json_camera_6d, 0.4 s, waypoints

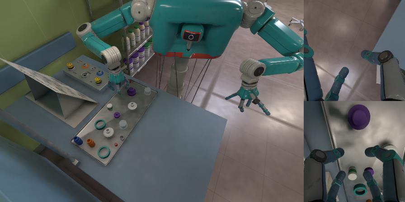R -181 -73 812, 0 60 80, 17 79 -59, 53, tips 0 -33 123, 34 0 123, 0 33 124, -33 0 123. L 466 31 723, 24 78 58, -78 51 -36, 36, tips 0 25 124, 96 0 108, 0 -24 123, -96 0 108. Base. Camera 1578, 3 -59 -81
{"right": {"position": [-0.181, -0.073, 0.812], "rotation": [0.986, -0.134, 0.103, 0.169, 0.792, -0.586], "gripper": 0.053, "thumb": [0.000, -0.033, 0.123], "index": [0.034, 0.000, 0.123], "middle": [0.000, 0.033, 0.124], "ring": [-0.033, 0.000, 0.123]}, "left": {"position": [0.466, 0.031, 0.723], "rotation": [0.580, 0.365, -0.728, -0.778, 0.511, -0.365], "gripper": 0.036, "thumb": [0.000, 0.025, 0.124], "index": [0.096, 0.000, 0.108], "middle": [0.000, -0.024, 0.123], "ring": [-0.096, 0.000, 0.108]}, "base": [0.000, 0.000, 0.000]}

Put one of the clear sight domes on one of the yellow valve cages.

{"right": {"position": [-0.033, -0.079, 0.831], "rotation": [0.838, -0.431, 0.334, 0.545, 0.682, -0.487], "gripper": 0.053, "thumb": [0.000, -0.033, 0.123], "index": [0.034, 0.000, 0.123], "middle": [0.000, 0.033, 0.124], "ring": [-0.033, 0.000, 0.123]}, "left": {"position": [0.466, 0.031, 0.723], "rotation": [0.580, 0.366, -0.728, -0.779, 0.511, -0.364], "gripper": 0.036, "thumb": [0.000, 0.025, 0.124], "index": [0.096, 0.000, 0.109], "middle": [0.000, -0.025, 0.123], "ring": [-0.096, 0.000, 0.108]}, "base": [0.000, 0.000, 0.000]}
